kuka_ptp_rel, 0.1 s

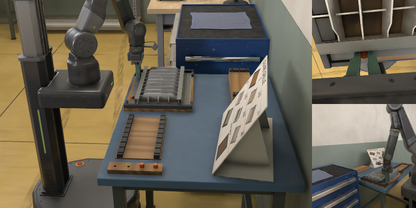R joints -35 32 131 -2 16 37, 297 86 33, 1 -1 -100, 0 -100 1, 13. Torso joints 465. Base. Camera 584 -1817 853, -10 89 -45, 100 9 -3

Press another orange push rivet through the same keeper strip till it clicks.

PTP_REL {A1 -0.01, A2 -1.28, A3 -0.12, A4 0.15, A5 1.39, A6 -0.15}
GRIP(0.1)
